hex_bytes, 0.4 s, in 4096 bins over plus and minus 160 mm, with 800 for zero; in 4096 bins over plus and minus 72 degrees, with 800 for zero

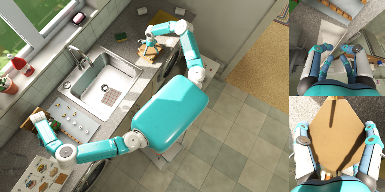R 15 1385 952, 0 100 0, 65 0 76, 126, tips 0 -82 118, 81 0 118, 0 79 119, -80 0 119. L -602 1189 149, -4 87 -50, 75 35 56, 29, tips 0 21 123, 21 0 123, 0 -21 123, -21 0 123. Base. Camera 1438, -2 93 35, 100 3 0

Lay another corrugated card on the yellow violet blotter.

80C801846800800800000800800800800800800800800800800800800800800800800800800C58800800800800800800800800800800800800800800800
